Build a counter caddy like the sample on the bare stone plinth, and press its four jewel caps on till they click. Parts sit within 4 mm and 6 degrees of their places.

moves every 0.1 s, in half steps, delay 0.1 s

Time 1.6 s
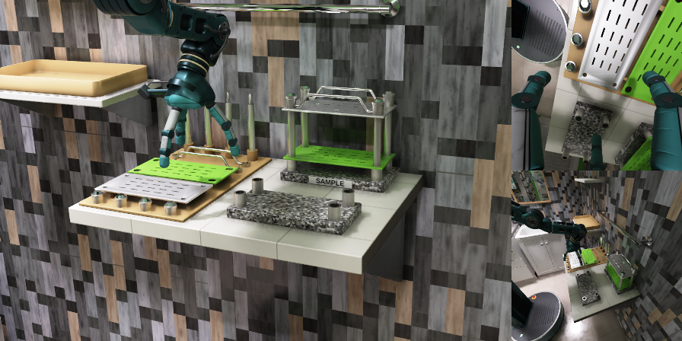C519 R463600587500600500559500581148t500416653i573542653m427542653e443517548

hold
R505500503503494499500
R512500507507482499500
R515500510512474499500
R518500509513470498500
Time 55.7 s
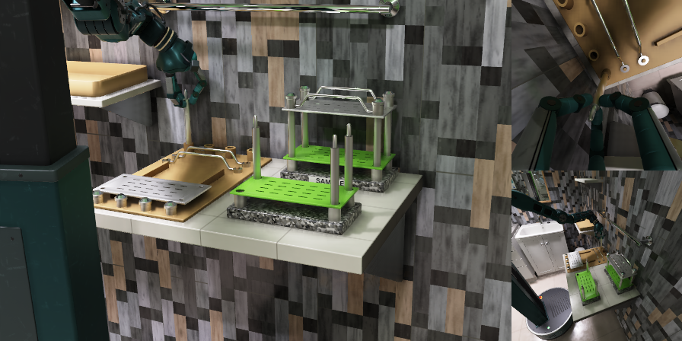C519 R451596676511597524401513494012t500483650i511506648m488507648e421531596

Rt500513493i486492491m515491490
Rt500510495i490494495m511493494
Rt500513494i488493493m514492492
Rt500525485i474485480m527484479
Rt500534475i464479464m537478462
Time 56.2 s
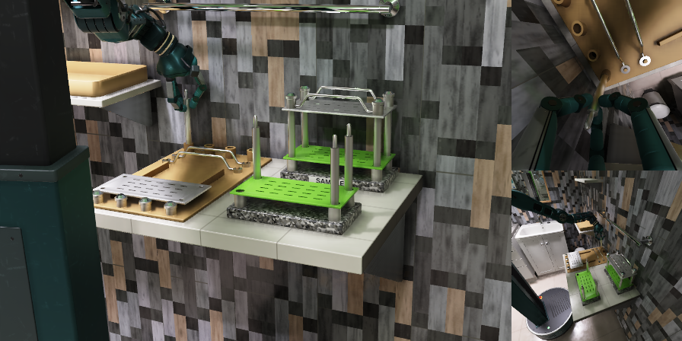C519 R451598676511597524401513494010t500485650i510506648m489506649e421530597

Rt500534474i464479463m537478461
Rt500534474m537478462
hold
Rm536478462
R501498503
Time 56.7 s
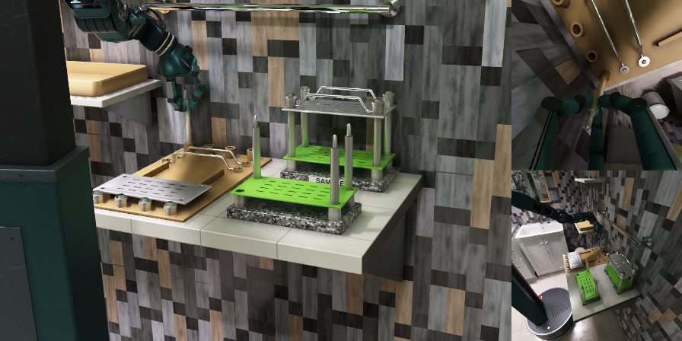C519 R451598675511597523401513494009t500485650i510506648m490506648e421530597

R501484503
R500464500
R495450488
R488444471
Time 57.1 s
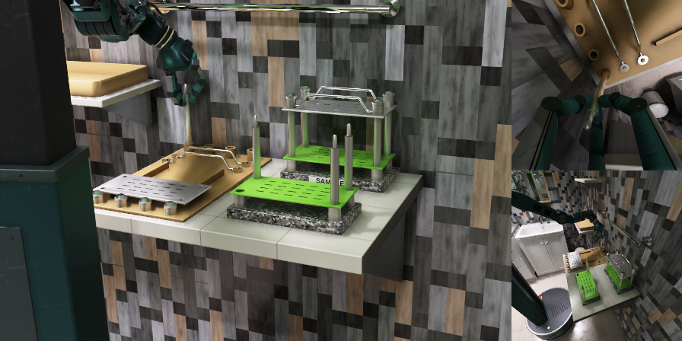C519 R451593675511597523401513494009t500485650i510506648m490506648e421532596

R485450442500500500500
R484462419
R504478407497502501500
R530490400
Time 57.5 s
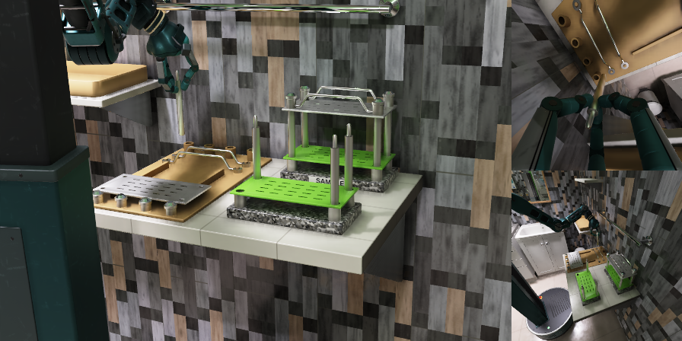C519 R448583659511597523401513494009t500485650i509505648m490506648e419547581

R544498399497502501500t500534474i465479464m536478463
R549500399497504501500
R546500400496504500500
R545500402
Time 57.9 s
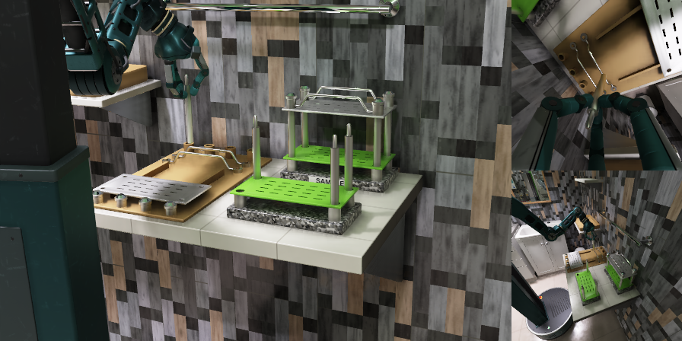C519 R457582639511597522401512496009t500485650i509505648m490506648e422555569

R545498402497502501500i465479464m536478463
R545498402497504501500t500534473i465479464m536478463
R546500400496504500500i465479464m536478463
R545500402i465479464m536478463
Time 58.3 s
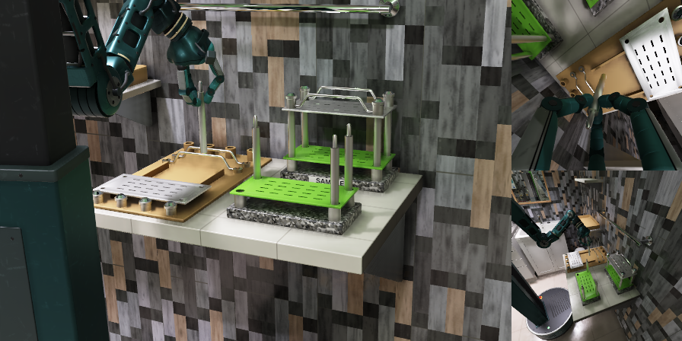C519 R466582617511597520401511498009t500485650i509505648m490506648e424562554

R547498403498502499500i465478464m536478463
R545498402498504499500i465478464m536478463
R545500402496504500500i465478464m536478463
R545500402496504500500i465478464m536478463
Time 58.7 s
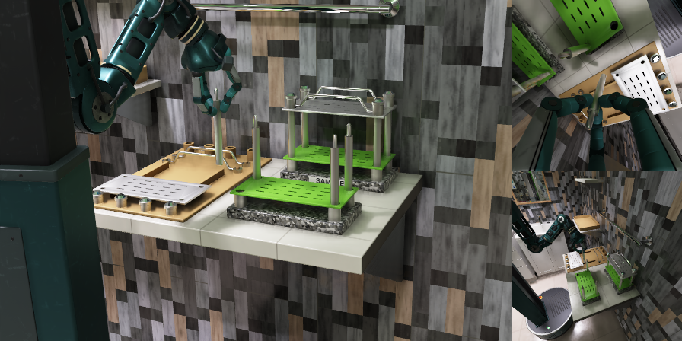C519 R477582592511598518401511500009t500485650i509505648m490506648e422565538

R542498407i465478464m536477463
R538498416498502499500i465478464m535477463
R528500438i465478464m535477463
R518500462497502501500i465478464m535477463
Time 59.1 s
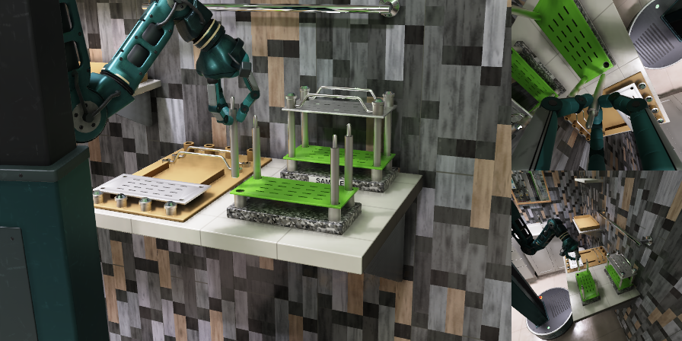C519 R484581575511598517401511501009t500485650i509505648m490506648e420566532

R509500482i465478464m535477463
Ri466478464m535477463
R500500500i466478464m535477463
Ri466478464m535477463
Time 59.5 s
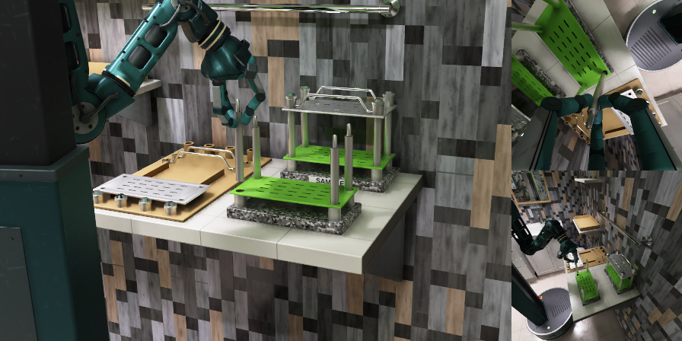C519 R486582572511598516401510502009t500485650i509505648m490506648e420566531

Ri466478464m535477463
Ri466478464m535477463
Ri466478464m535477463
Ri466478464m535477463
Ri466478464m535477463
R501508498499500497500i466478464m535477463
R499516497i466478464m535477463
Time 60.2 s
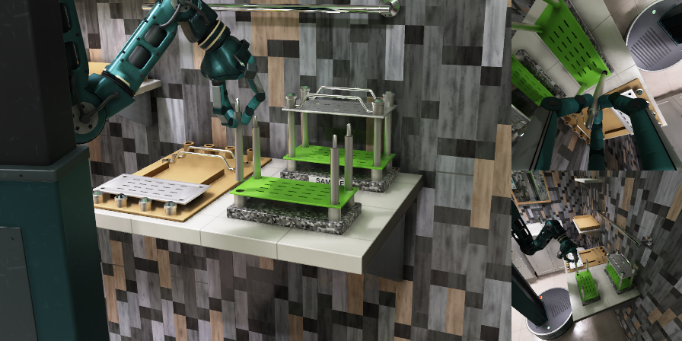C519 R486582572511598516401511502009t500485650i509505648m490506648e419566530

R498520499499500497500i466478464m535477463
R500520500t500535473i466478464m535477463
R500518500i466478465m535477463
R500516500i466478465m535477463
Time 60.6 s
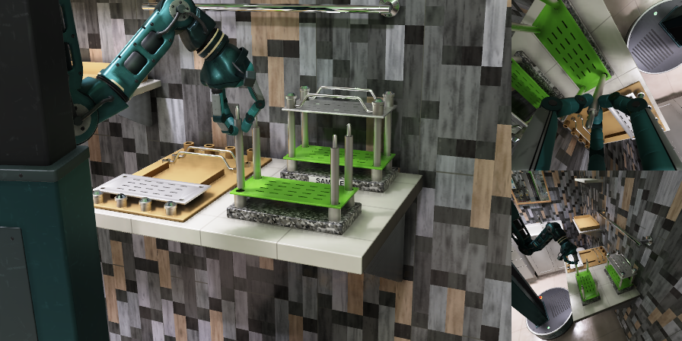C519 R486586571513598515401512502009t500485650i509505648m490506648e417566529

R500514500i466478465m535477464
R500514500i466478465m535477464
R498516499i466478465m535476464
Ri466478465m535476464
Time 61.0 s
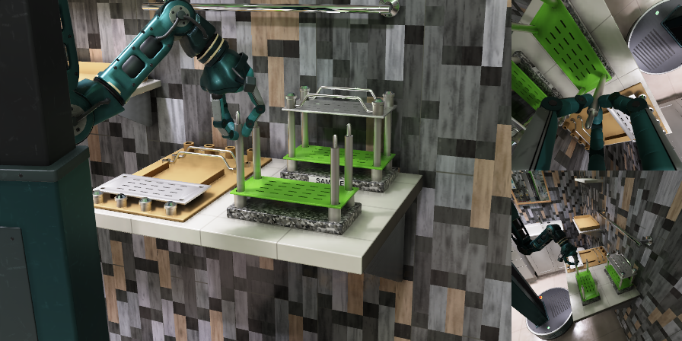C519 R486587571513598516401513502009t500485650i509505648m490506648e416566528

Ri466478465m535476463
Ri466478465m535476463
R499514502i466478466m535476464
R499508502i466478466m535476464
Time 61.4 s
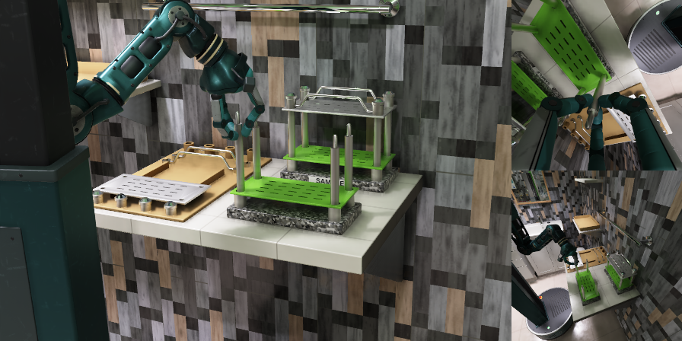C519 R486588571513598516401513502009t500485650i509505648m490506648e416566528

R500498500i466478466m535476464
R502486501t500535472i466478465m535476463
R502474501i466477465m535476463
R500474500i466477465m535476464
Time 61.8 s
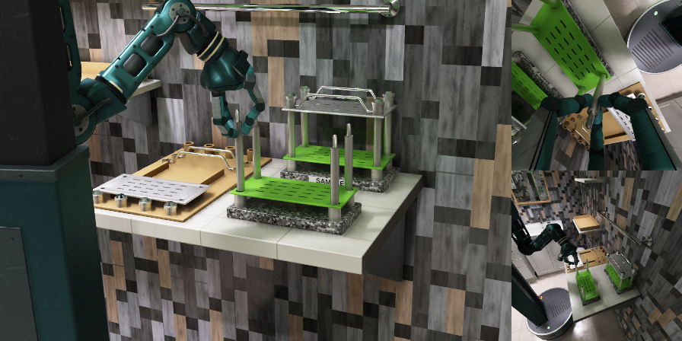C519 R486585571513598515401512502009t500485650i509505648m490506648e418566529

R498480499i466477465m535476464
R500488500i466477465m535476464
Ri466477465m534476464
R500498500i466477465m534476464
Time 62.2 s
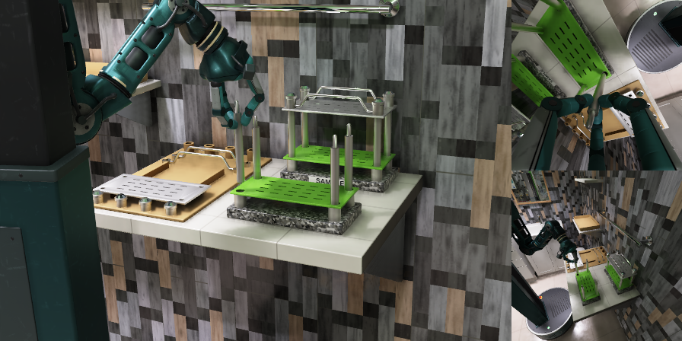C519 R486582571513598515401513502009t500485650i509505648m490506648e419566530

Ri466477465m534476464
Ri466477465m534476464
Ri467477465m534476464
Ri467477465m534476464
Ri467477465m534476464
Ri467477466m534476464
R500508500i467477466m534476464
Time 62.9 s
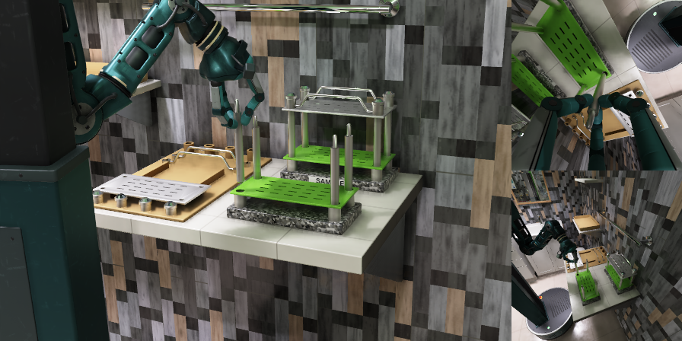C519 R486582571513598515401512502009t500485649i509505648m490506648e419566530

R500516500i467477466m534476464
R498520499502500501500i467477465m534476464
R500518500i467477465m534476464
R500518500i467477465m534476464
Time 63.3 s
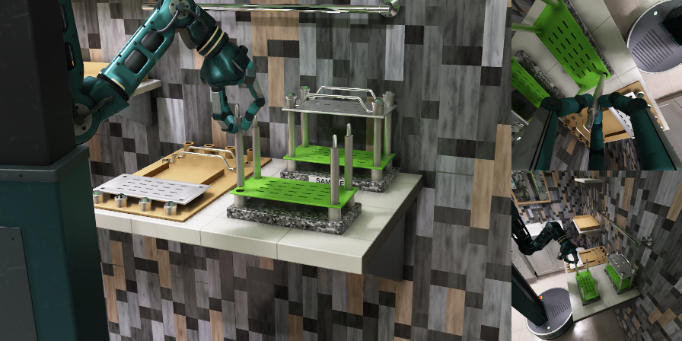C519 R486585571512598516401512502009t500485649i509505648m490506648e417566529

R500516500i467477465m534476464
R500514500t500536471i467477466m534476464
R500512500i467477466m534476464
R500508500i467477466m534476464
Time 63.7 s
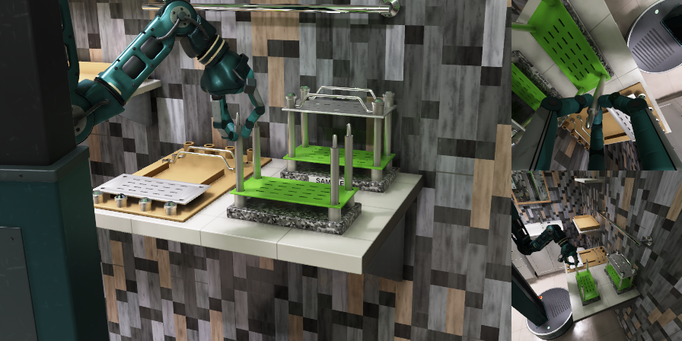C519 R486588571512598516401512502009t500485650i509505648m490506648e416566528

Ri467477465m534476464
Ri467477466m534476465
Ri467477466m534476465
R500500500i467477466m534476464
R500508500i467477466m534476464
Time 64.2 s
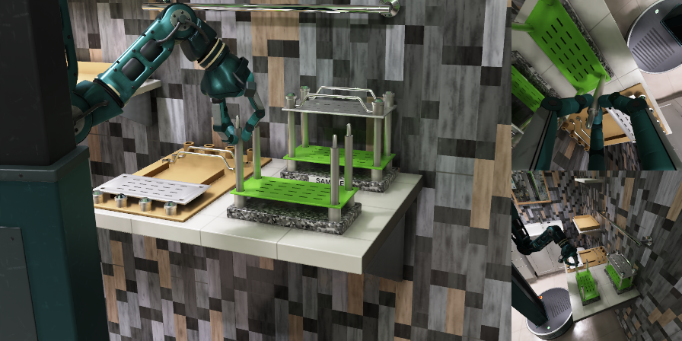C519 R486589571512598516401512502009t500485650i509505648m490506648e415566527

R500518500i467477466m534476464
R500524500i467477466m534476464
R500522500i467477466m534476464
R500512500i467477466m534476464
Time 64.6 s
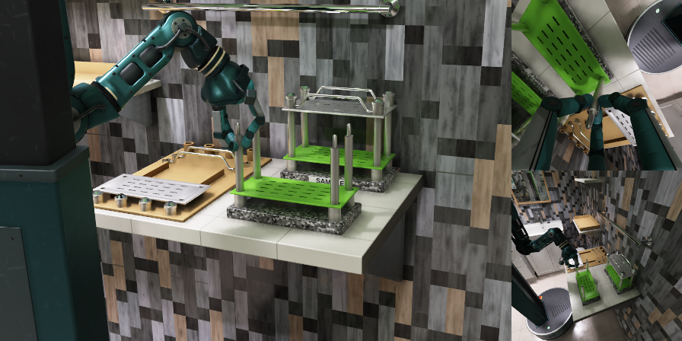C519 R486593571512598516401512502009t500485650i509505648m490506648e414566526

R500504500i467477466m534476464
Ri467477466m534476464
Ri467477466m534476464
Rt500526483i475482478m526480477
Rt500514492i486490491m514489491
R500502500t500499500i500500501m501500500
Ri501500500m499500500
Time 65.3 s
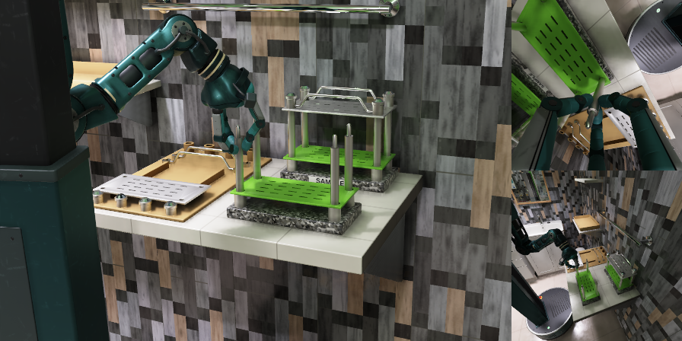C519 R486594571512598516401512502009t500485650i510506648m490506648e413566526

Rt500499500i501501500m499501500
Rt500499499i502501499m499501499
Rt500496500i504503500m496502500
Rt500488501i515508502m487508502
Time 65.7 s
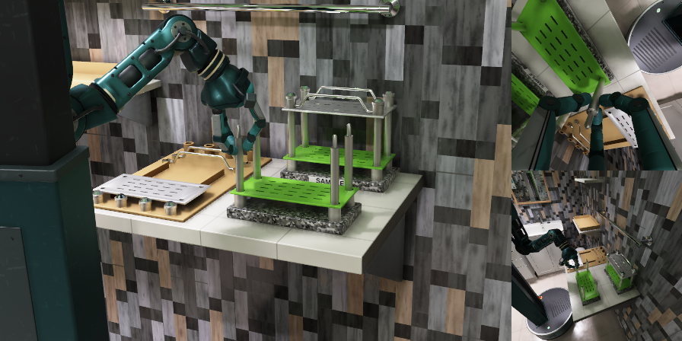C519 R486595571512598516401512502015t500481650i512507649m487507649e413566526

Rt500481502i519511503m481511503
Rt500481502i521512503m480512503
Rt500480501i519511502m481511502
Rt500481501i518511501m482510501
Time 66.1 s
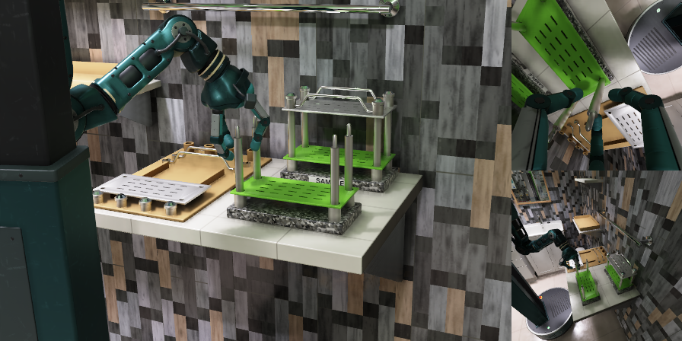C519 R486595571512598516401512502058t500462652i531518652m468518652e413566526

Rt500480500i518510500m483510500
Rt500482500i517510500m483510500
Rt500484500i517510500m483510500
Rt500482500i515509500m483510500
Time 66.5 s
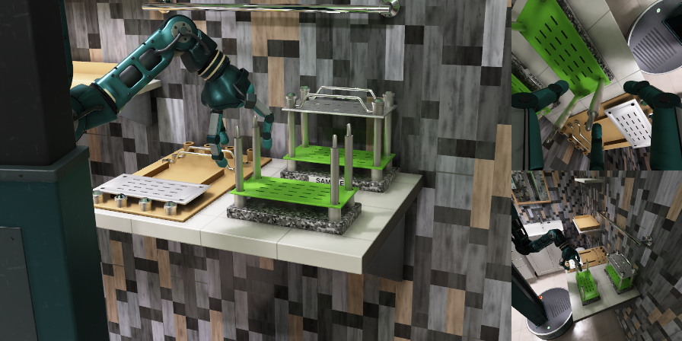C519 R486595571512598516401512502100t500441653i550529652m450529653e413566526

Rt500481500i515509500m487507500
Rt500481497i516509498m484509498
Rt500482493i517510494m484509494
Rt500484490i516509490m483510490
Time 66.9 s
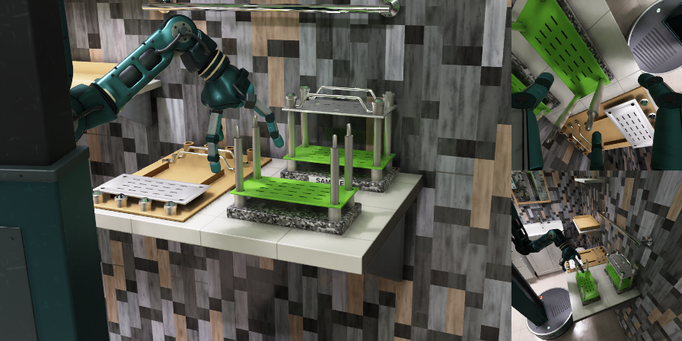C519 R486595571512598516401512502148t500415651i572542652m428541652e413566526

Rt500483488i517510488m483510488
Rt500485489i516509489m484509489
Rt500491493
Rt500496497
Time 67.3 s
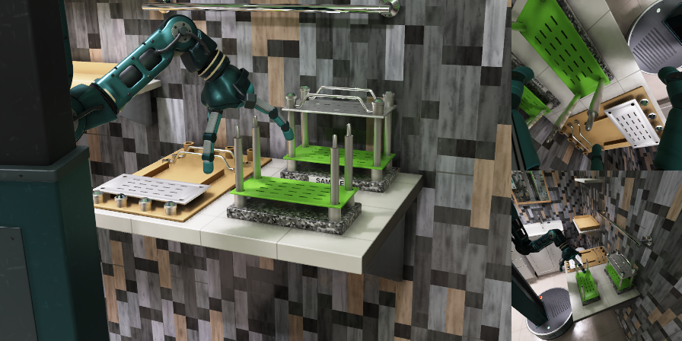C519 R486595571512598516401512502148t500397639i589552641m411551641e413566526

Rt500498498
R500496500t500506505i497498501m503498501
R500480500t500513510i491495505m508495505
R499460502i489494508m511494508
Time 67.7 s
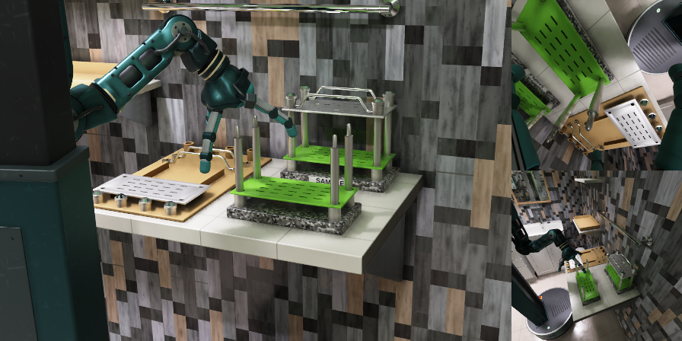C519 R486594571512598516401512502148t500395638i593553638m408553639e414566526

R491436509499500502500t500511508i489494508m511494508
R476428519t500509506i489494509m510494508
R453456538496498503500t500501500i493496504m507496504
R430490556496496503500t500517505i473485509m527484509
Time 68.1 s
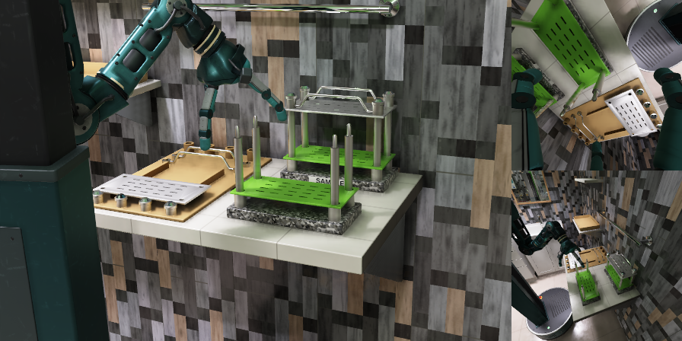C519 R482581574512598515401512502148t500409649i580546648m420546648e419566531

R420508562496496503500t500500501i498499502m503498502
R420518562498496504500t500499500
R423530559497494505500i505503499m494503499
R426542554t500499500i504502498m495503498
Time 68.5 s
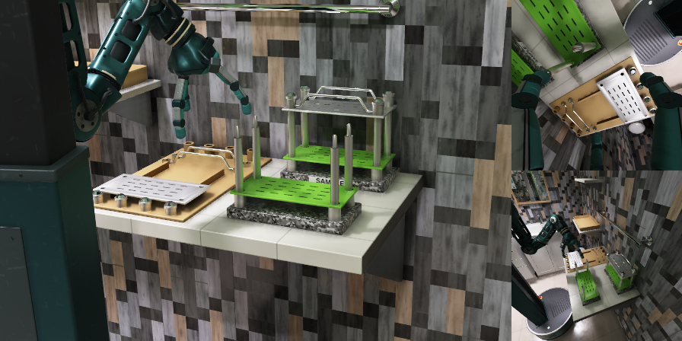C519 R465583588510599513401510498148t500412650i574543652m427542651e417566532

R429554548497496505500
R433564541497496505500
R438570535498496504500
R446576530498496504500
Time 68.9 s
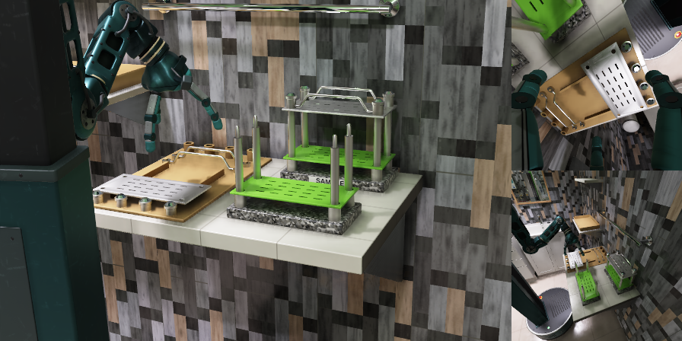C519 R452594597507599511400507495148t500411650i576544651m424544650e416566532

R458576523498496504500
R471570516
R485550508
R496530503
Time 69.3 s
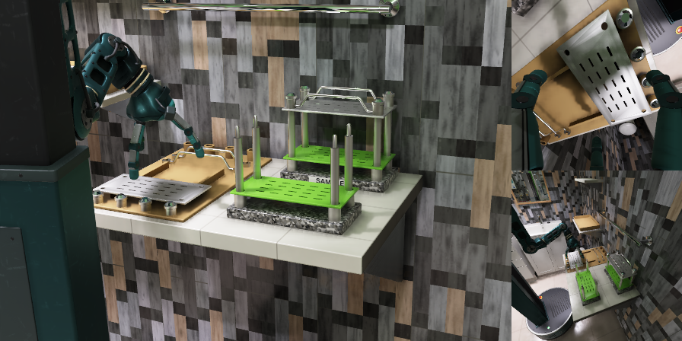C519 R442612603505599509400506493148t500412651i576544650m424544650e415566531

R500512500
R501504498
hold
hold
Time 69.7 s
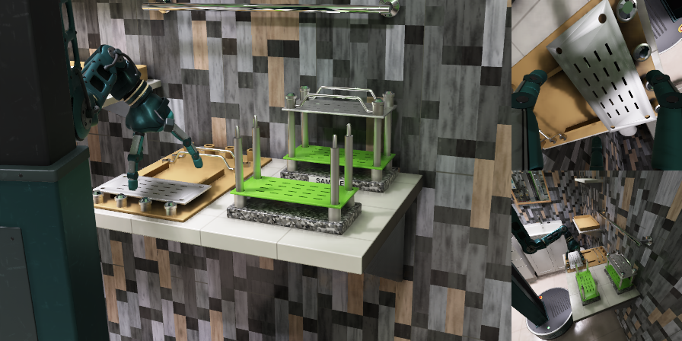C519 R441614603505599510400506493148t500412651i576544650m424544650e415566531

hold
R500514500
R500526500
R500528500499498502500
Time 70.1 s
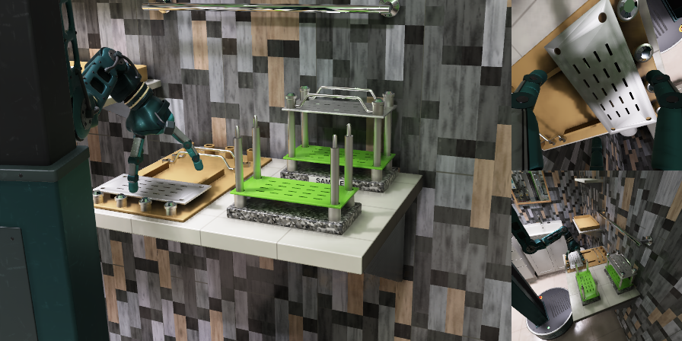C519 R441617603505599510400505493148t500412651i576544650m424544650e415566531

R499524502
R502516508500500500500
R507508513
R509502518
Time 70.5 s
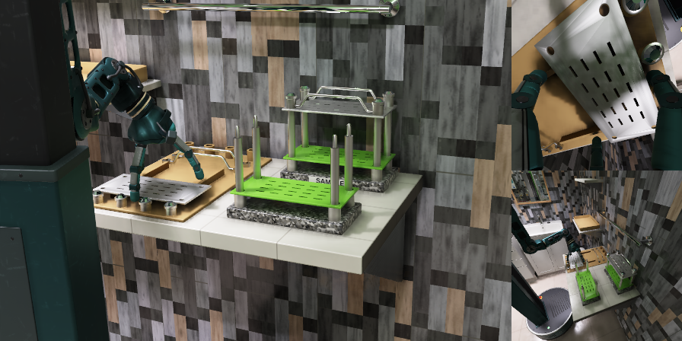C519 R442621604504599509400505492148t500412651i577544650m424544650e415566531

R509500521
R509500514i498499501
R506500506
R514500496i497498501
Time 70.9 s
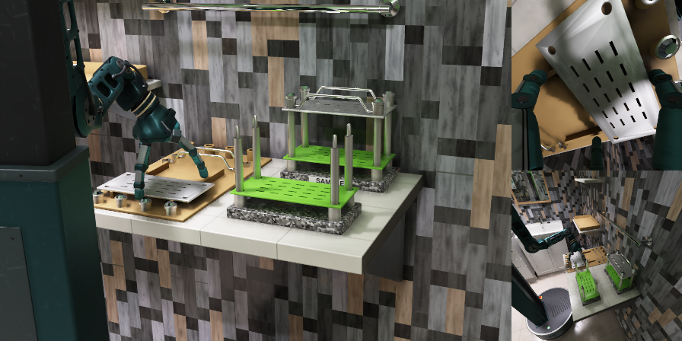C519 R444621607504599509400505492148t500412650i578545649m424544650e416566535

R521500491
R521504491495500502500i497498501
R517506493489500503500
R510510498488500505500i500500501
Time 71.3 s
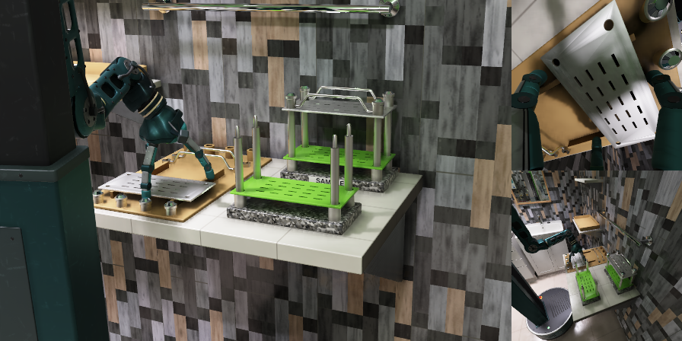C519 R447622605503600507400504492148t500412651i575544650m424544650e416566535

R504510502488500505500i501500500
R501506503
R500502500497500501500
hold
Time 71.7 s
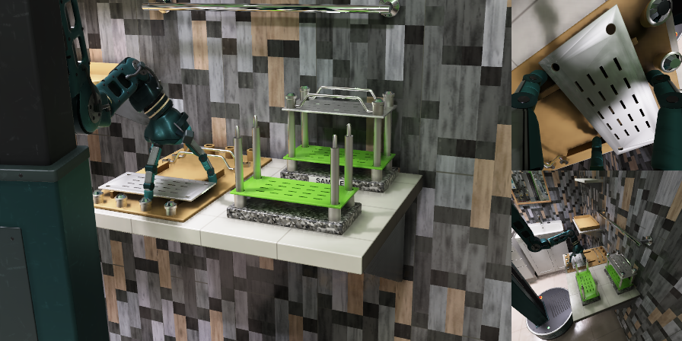C519 R448623605500600500400500492148t500412651i576544650m424544650e417565539

Rt500505502i498499501m502499501
Rt500510502i493496502m507496502
Rt500513501i490494502m510494502
Rt500509500i502501499m507496501
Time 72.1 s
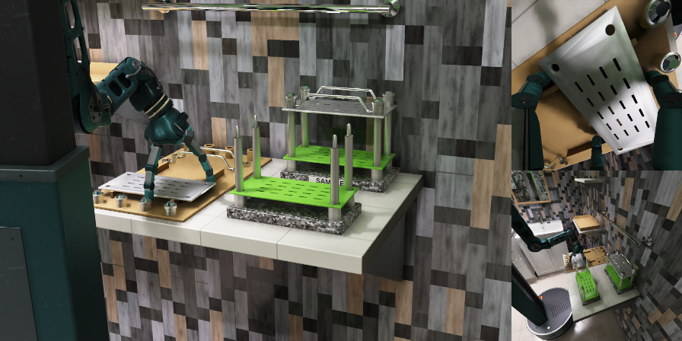C519 R448623605500600500400500492148t500418652i574542651m427542651e417565539

Rt500504500m506497500
Rm500500501
Rt500502502i485491505m509495503
Rt500510504i474485507m519489504
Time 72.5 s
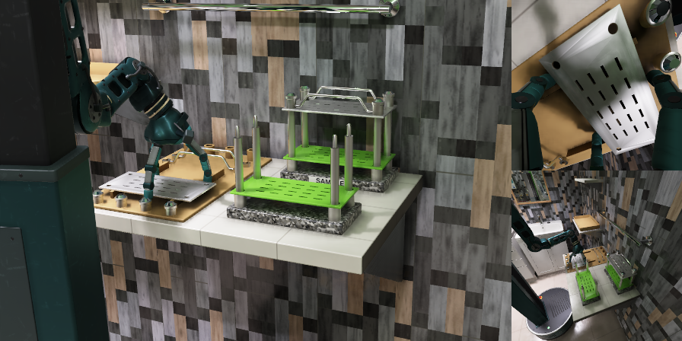C519 R448623605500600500400500492145t500424652i576544650m433539652e417565539

Rt500517504i467481506m528484503
Rt500517503m525485502
hold
Ri467481506m517490501
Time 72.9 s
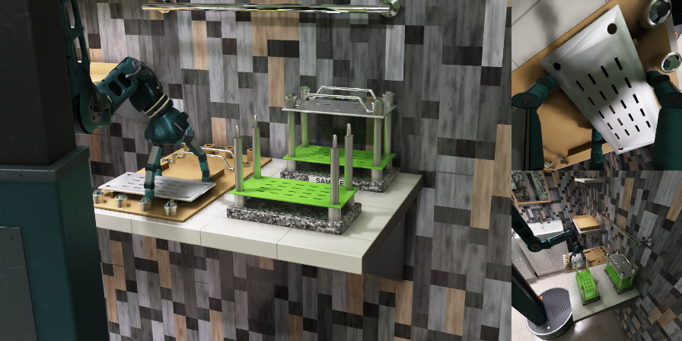C519 R449623605501600500400501492133t500428655i575543650m443533655e417565539

Rm516491501
R496498498m516492501
R496484498
R498464499i467479507m516492501
R504436500i467479507m516493501
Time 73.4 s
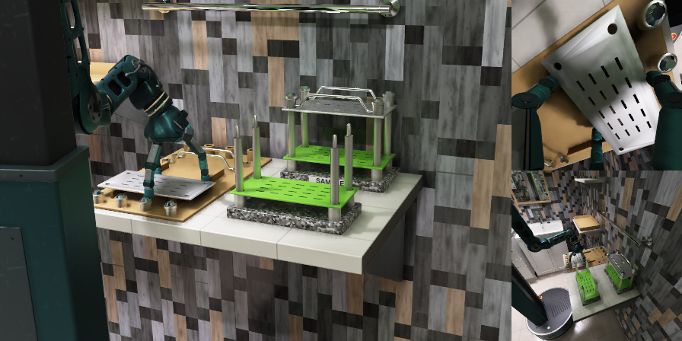C519 R448620605500600500400500492132t500430655i575543650m443533655e417565539

R513418498i467481507m518489501
R520402497
R525396495500502500500
R532396492
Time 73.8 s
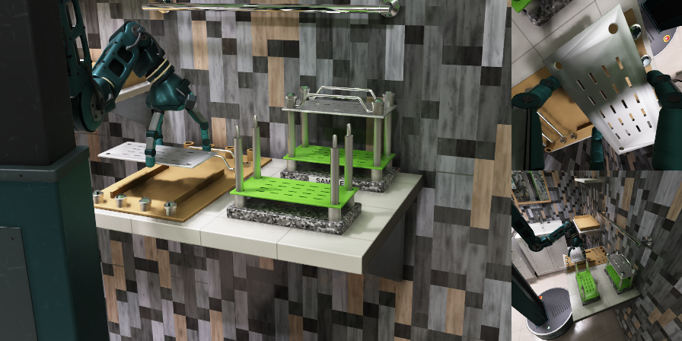C519 R452599604501600500400501493131t500431655i576544650m445532655e419565543

R538402488
R556420480
R577440470
R589466464
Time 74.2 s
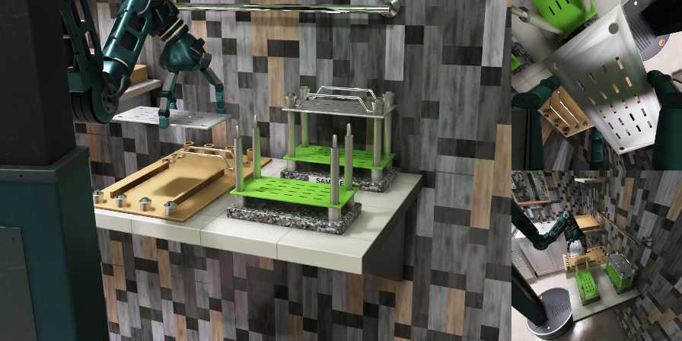C519 R464582600500600500400500493130t500431655i576544650m445532655e425563549

R597486458
R598498457
R598500457
R598500457
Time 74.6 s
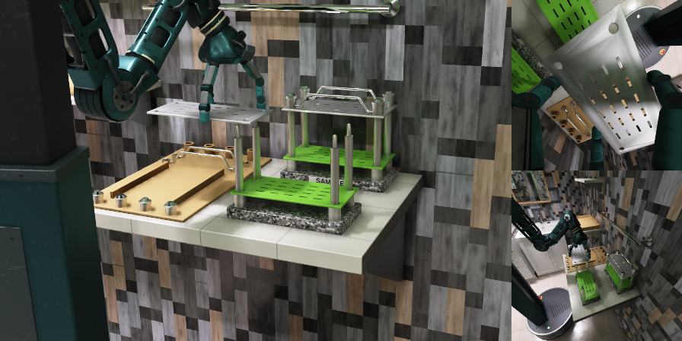C519 R483580591500600500400500493130t500431655i576544650m445532655e431562549

R598500457499502497500
R597500458
R595498457
R590498459
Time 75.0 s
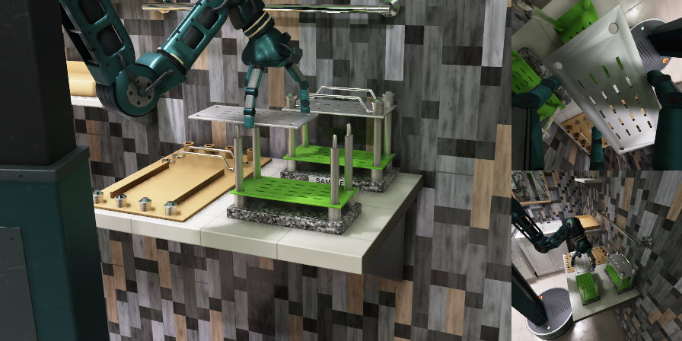C519 R507581580501600500400501493130t500431655i576544650m445532655e444559547

R580500465
R553500476
R530498486
R514498494
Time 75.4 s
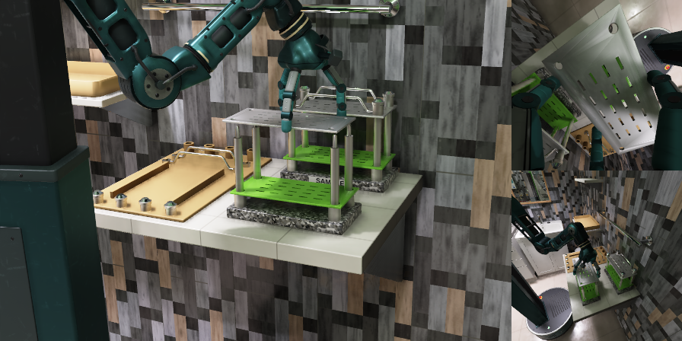C519 R520581574501600500400501493130t500431655i576544650m445532655e450556546

R505496498500500500500
hold
hold
hold
R497506501499500497500
